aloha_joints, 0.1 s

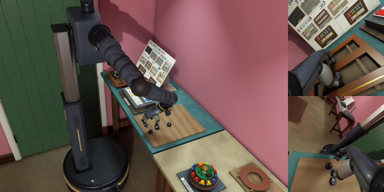R joints 32 70 -72 92 97 -80 -139, 275 -403 871, 0 0 -100, -89 46 0, 36, tips 15 21 124, 23 72 126, 6 72 125, -10 40 66, -21 39 60. L joints -32 13 3 114 10 -45 5, 324 276 818, 0 0 -100, -100 -2 0, 23, tips 17 -21 106, 17 -73 108, 6 -43 74, -10 -40 66, -22 -39 60. Torso joints 860. Base. Camera -242 -1384 1853, 35 74 -57, 91 -41 3
[-0.561, 0.220, 0.052, 1.988, 0.168, -0.785, 0.083, 0.24, 0.017, -0.021, 0.106, 0.017, -0.073, 0.108, 0.006, -0.043, 0.074, -0.010, -0.040, 0.066, -0.022, -0.039, 0.060, 0.560, 1.224, -1.257, 1.606, 1.689, -1.396, -2.419, 0.38, 0.015, 0.021, 0.124, 0.023, 0.072, 0.126, 0.006, 0.072, 0.125, -0.010, 0.040, 0.066, -0.021, 0.039, 0.060, 0.860, 0.000, 0.000, 0.000]

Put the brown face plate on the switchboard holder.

[-0.561, 0.220, 0.052, 1.989, 0.168, -0.785, 0.083, 0.13, 0.018, -0.031, 0.106, 0.018, -0.063, 0.108, 0.006, -0.043, 0.075, -0.010, -0.040, 0.067, -0.021, -0.039, 0.060, 0.560, 1.224, -1.257, 1.606, 1.689, -1.396, -2.419, 0.38, 0.015, 0.021, 0.124, 0.023, 0.072, 0.126, 0.006, 0.073, 0.125, -0.010, 0.040, 0.066, -0.021, 0.039, 0.060, 0.860, 0.000, 0.000, 0.000]
